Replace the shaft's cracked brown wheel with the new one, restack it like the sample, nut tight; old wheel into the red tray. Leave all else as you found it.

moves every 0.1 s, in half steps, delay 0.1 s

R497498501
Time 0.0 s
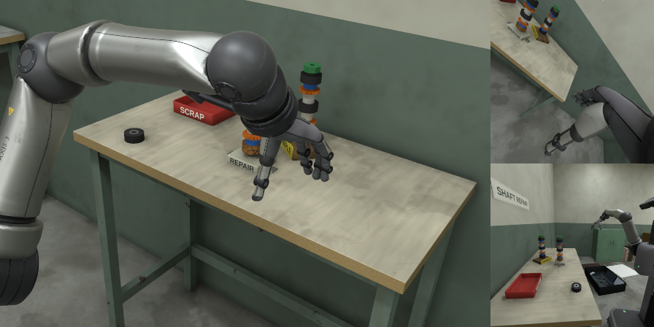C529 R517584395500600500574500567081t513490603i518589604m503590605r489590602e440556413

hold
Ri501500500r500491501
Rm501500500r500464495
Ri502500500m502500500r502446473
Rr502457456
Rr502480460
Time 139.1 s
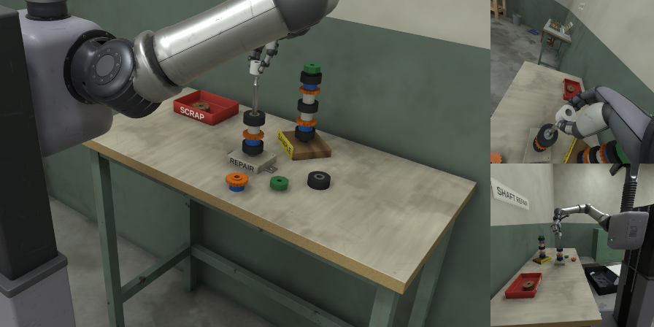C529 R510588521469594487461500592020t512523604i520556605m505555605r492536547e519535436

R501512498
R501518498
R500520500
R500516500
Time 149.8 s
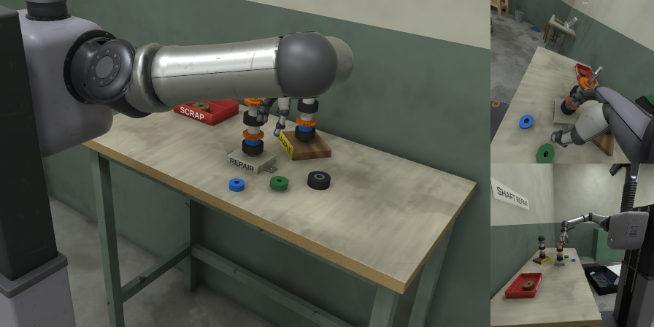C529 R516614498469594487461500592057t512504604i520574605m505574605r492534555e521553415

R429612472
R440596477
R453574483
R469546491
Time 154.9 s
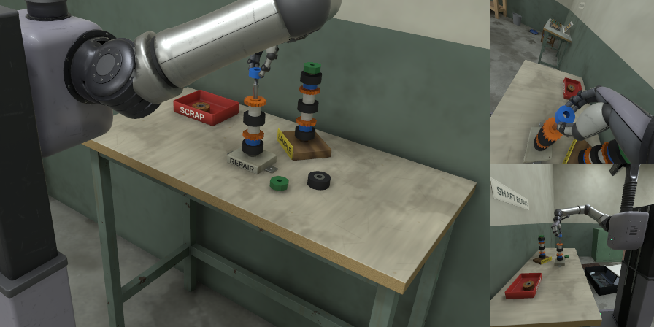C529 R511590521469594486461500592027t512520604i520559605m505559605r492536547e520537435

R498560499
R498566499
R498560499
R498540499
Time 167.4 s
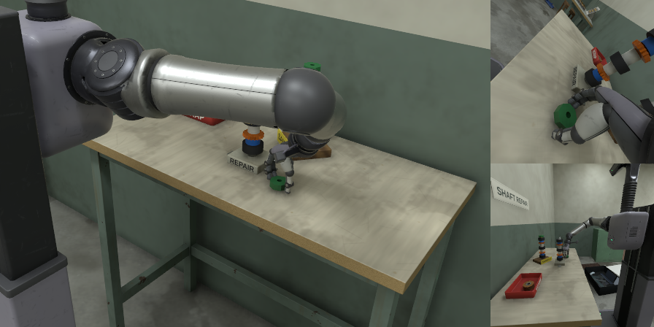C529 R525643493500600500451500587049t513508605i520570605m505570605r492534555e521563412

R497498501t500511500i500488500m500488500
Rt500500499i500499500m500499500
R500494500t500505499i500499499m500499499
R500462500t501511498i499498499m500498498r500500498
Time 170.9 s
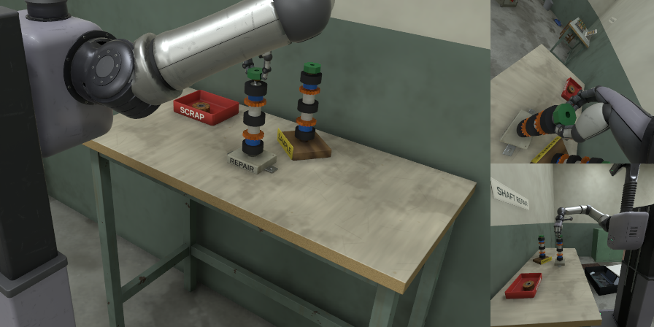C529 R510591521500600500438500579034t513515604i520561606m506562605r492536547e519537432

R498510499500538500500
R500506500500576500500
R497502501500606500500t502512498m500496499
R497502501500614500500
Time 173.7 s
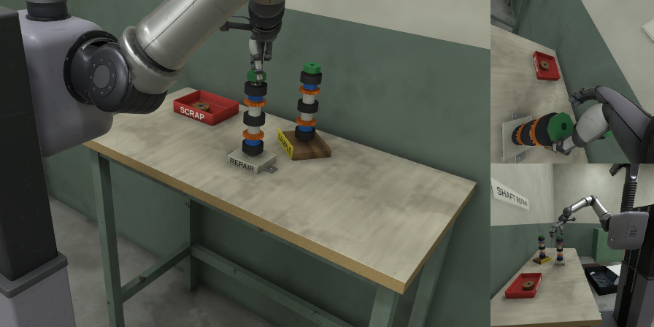C529 R508592526500600500503500600069t505495603i520576605m506576605r492534555e505518435

R506498561t506507501e509508551
R536500551t502509501e525524535
R557502524t497509501e534534506
R565502493500500500500t493507501e536536480
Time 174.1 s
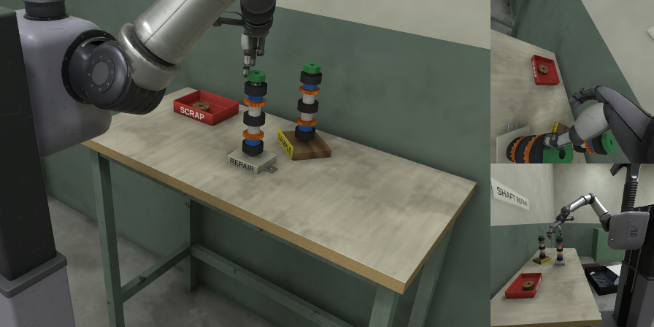C529 R506592533500600500503500600067t521497604i520576605m506576605r492534555e505517443

R553502464t489502501
R530504444t489495500
R494504439t489489499
R459504450t494485499
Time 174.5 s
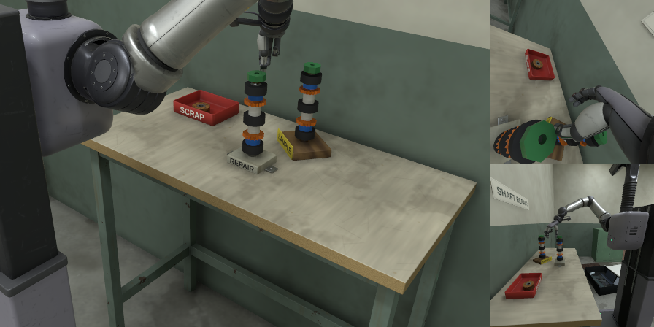C529 R515592532500600500504500600050t513514605i520576605m506576605r492534555e509521439

R438500477t499486499
R432500508t504489499
R449498536t508495500
R473498554t510500501
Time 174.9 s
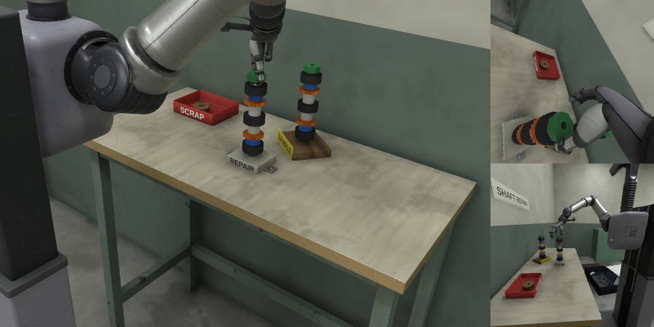C529 R509593526500600500503500600068t503496603i520576605m506576605r492534555e506518435

R506498561t508505502
R536500551t503508501
R557500524t498509501
R566502495t494509501
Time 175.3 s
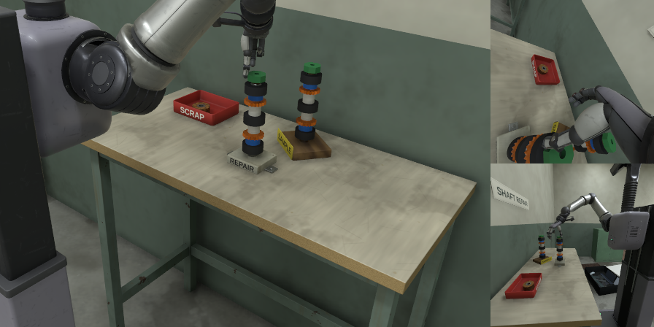C529 R506593533500600499504501600070t521493603i520576605m506576605r492534555e505517443

R555502465t488506501
R534504446t486498500
R496506438t487489500e503506444
R465506443t490484499
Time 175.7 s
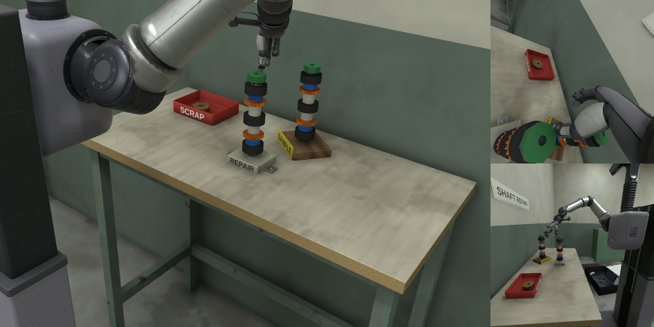C529 R515592532500600500504500600048t516516604i520576605m506576605r492534555e509521439

R457502451t497483499
R467500458t502488499
R484500470t505494500
R495500482t506502501
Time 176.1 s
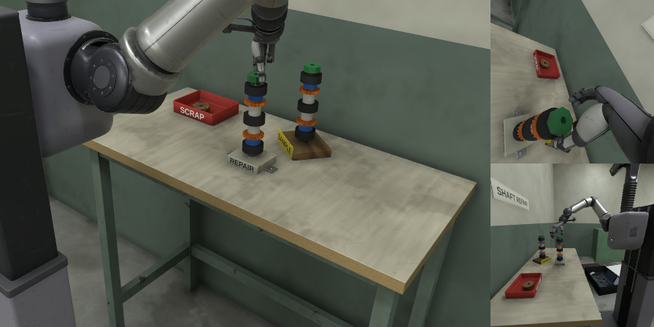C529 R510593523500600500503500600065t506498603i520576605m506576605r492534555e507520432

Rt505505501
hold
hold
hold
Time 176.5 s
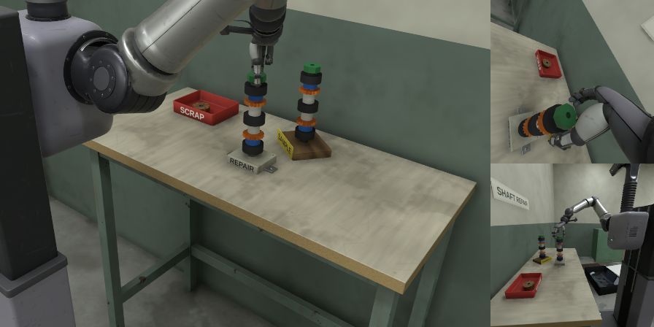C529 R510593521500600500503500600063t512501604i520576605m506576605r492534555e506520430

R480498525
R463498551
R462500570
R477500573
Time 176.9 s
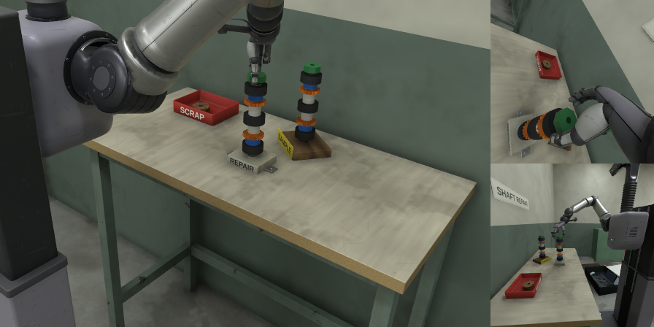C529 R508593523500600500503500600062t512501604i520576605m506576605r492534555e505518433

R508500563t500504501
R539500550t497506501
R558502522t495507501
R567502494t490506500
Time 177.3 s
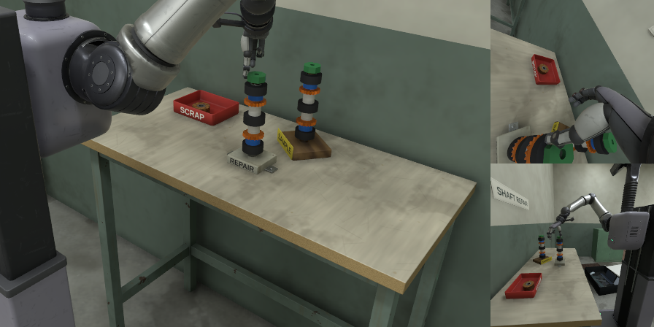C529 R506593533500600499504501600065t521499604i520576605m506576605r492534555e505518443

R553502464t488501499
R529502442t489495499e518520441
R491502441t493491499e503504444
R462500448t498489499
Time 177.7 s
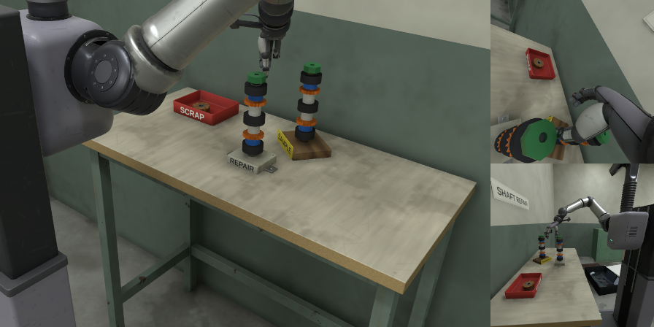C529 R515593531500600500504500600052t509511604i520576605m506576605r492534555e509522439

R460500454t502490499
R471500459500494500500t505494500
R485500468500460500500t507497501
R494502479500422500500t505501501
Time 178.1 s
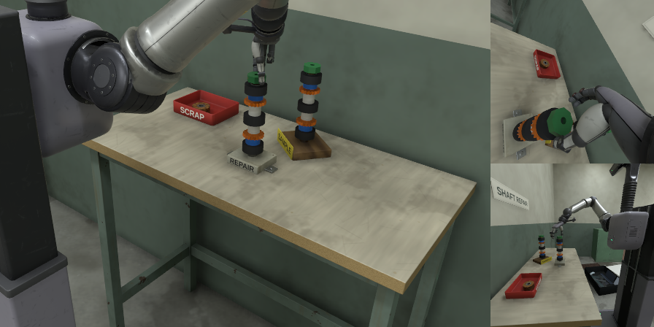C529 R510593523500600500503500600064t507500603i520576605m506576605r492534555e508521432

R501500490500392500500t503503501
R503500497500378500500
R500498500502372501500t501502500
R497496501501368503500
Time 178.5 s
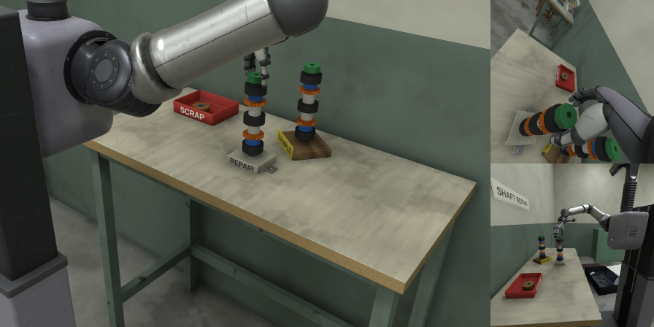C529 R510594521501600499456502590063t512501605i520576605m506576605r492534555e518536429

R497496501501368503500
R497498501501368503500
R496498501501368503500
R496498501501368503500
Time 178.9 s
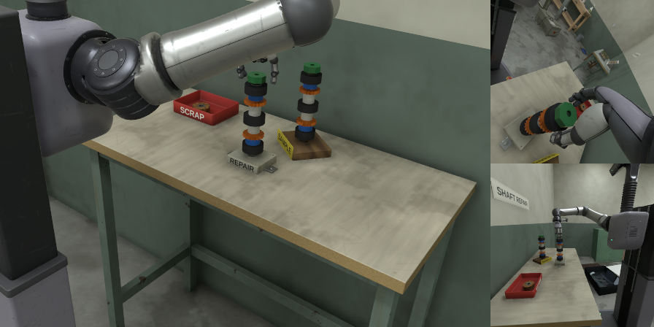C529 R510594521501600499408501540062t512502604i520576605m506576605r492534555e522541442

R496498501501368503500
R496498499499374502500
R496498499499408502500
hold
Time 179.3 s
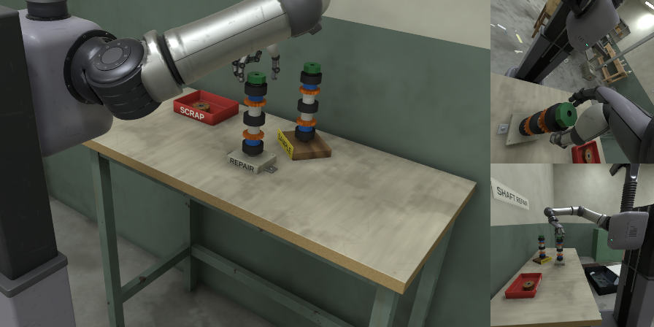C529 R510594521500600501405500470062t512502604i520576605m506576605r492534555e520542459

R498498499500478500500
hold
hold
hold
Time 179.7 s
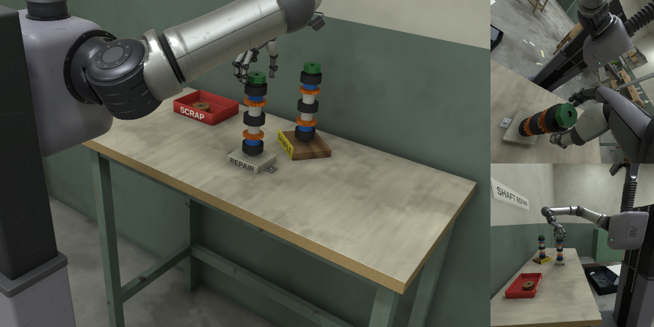C529 R510593521499600500414500449062t512502604i520576605m506576605r492534555e518543464

R494498498501540498500t500505500i500496500m500496500e513504471
R494498498501574498500t500513500i500488500m500488500
R495498496500574500500m500488500
Rt500501500i499500500m500498500
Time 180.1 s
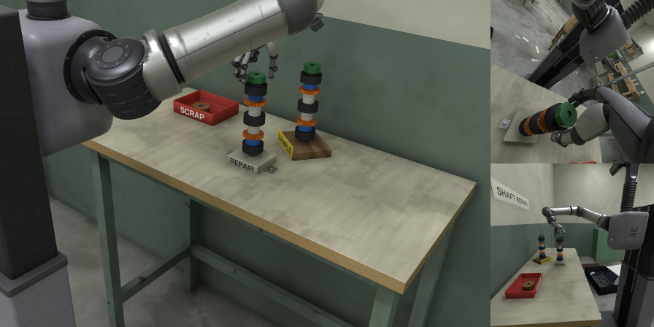C529 R510594521501600500407501462052t512507604i520571605m506572605r492534555e519543460

Rt501511499i499495499m500495499r500500499
R495500503t502526494i499487498m499488497r500500498
Rt504540485i499478495m499480494r500500497
R497500501500508500500t504538484i499481495m499483494
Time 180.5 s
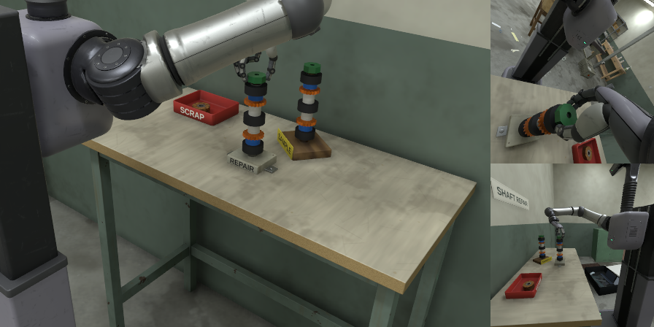C529 R510594521500600500402500482035t513516604i519564605m505563604r492534554e521543456

R496498501500544500500t504536485i498481495m500482494r500500498
R496498501500586500500t503531489i498484496m500485496r500500498
R496500499500620500500t502524492i498487497m500488497r500500498
R498500499500636500500t501517495i499491498m499492498r500500498
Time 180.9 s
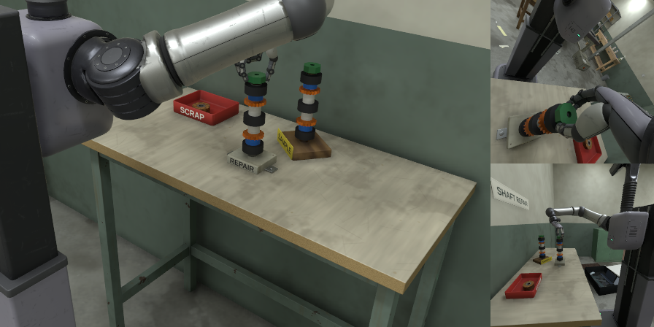C529 R510594521500600500400500501033t513518604i520563605m506563605r492534551e521542452

R497500501500642500500t501513497i499493499m499494499r500500498
R497500501502642501500t502509499i499495500m499495500r500501498e486478397
R497500501502644501500t502507499i500497500m500497500
R497500503504642501500t502505500i500497500m500497500
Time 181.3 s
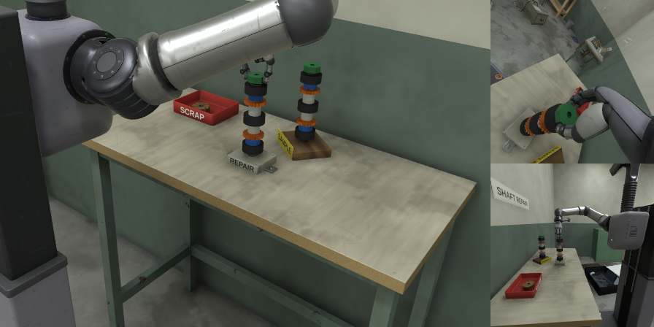C529 R510594521502600499428502569034t512516604i520563605m506563605r492534549e521539434

R497500503503634503500r500501500
R497498503503626503500t502510499i499496500m499496499
R497498501502618501500t502514497i499495499m499495498r500501499e351342556
R500498500502610501500t503515497e335358581
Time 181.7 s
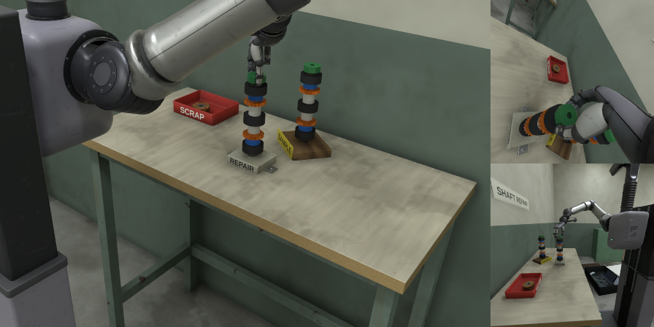C529 R510594521500600499493501600035t512515605i520562605m505563605r492535548e511524429

R500498500503604499500t504513498i500496499m500496499e351398581
R500498500503608499500t504513498m500495499e373432580
R501498503501620498500t504515497i499494499m500493499e387454586
R499498502501608498500i499493499m500492498
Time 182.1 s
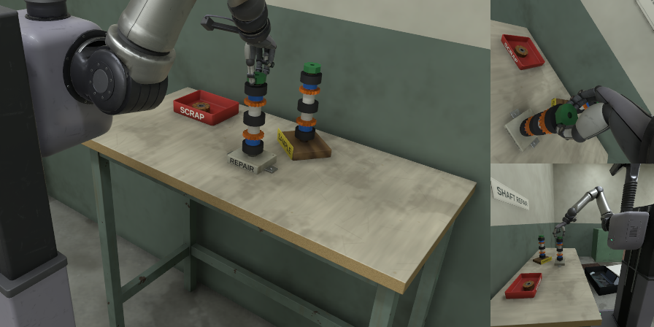C529 R510594520499600499550501587034t512516604i520563605m505564605r492536547e488506441

R499498504501574496500
Rt502514497m500493498
R499498502503516499500
R499498502500506500500t503513497i499494499m500494498
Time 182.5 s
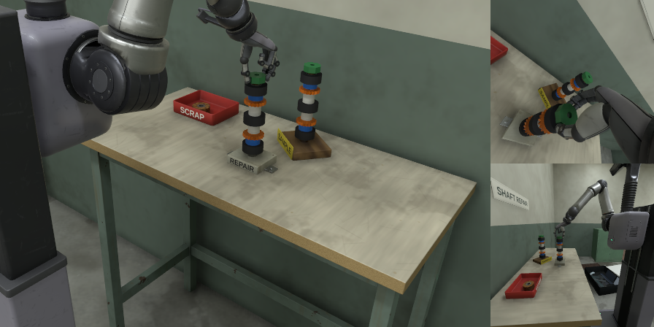C529 R510594520500600499583500555034t513516604i520563605m505563605r492536547e476502451

hold
hold
hold
Rt503526493i499488498m500489497
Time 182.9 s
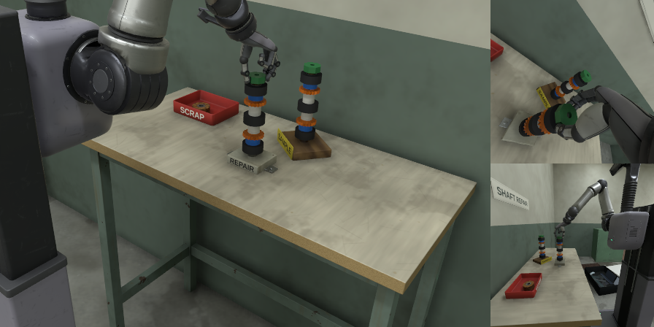C529 R510594520500600499585500553034t513516604i519563605m505563605r492536547e476502451

R499496502t505538485i499481495m499482494
R499496502500518500500t505541482i498479494m499480493
R499498502500550500500t505542480i498478493m499479492e475500534
R499498502500578500500
R499498504501598498500
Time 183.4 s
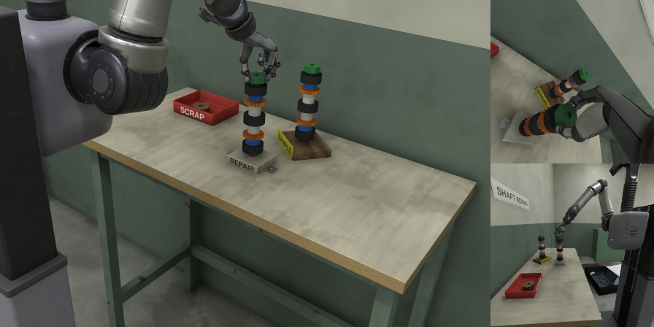C529 R510594520499600500589501546032t513517604i519562605m504561605r492536547e474502453

R499498502501588498500m501481492
R497498501501560498500
R499498502500530500500e496506520
R499498502
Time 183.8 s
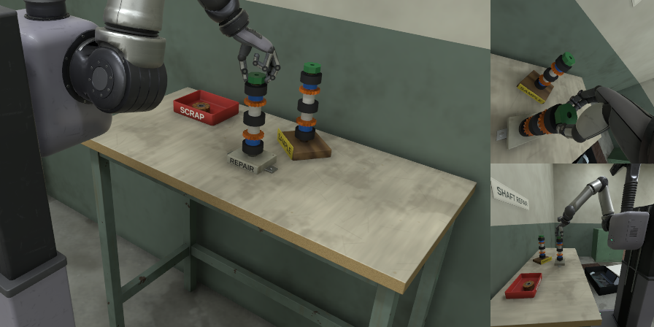C529 R510594520500600500600500502032t511517604i520562605m504561605r492536547e468503463

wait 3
Rt504523494i498489498m500489497
R499496502t501500500i500499500m500499500
R499498502t500499500i500501500m500501500
R499500502500494500500t500498500i500503500m500502500
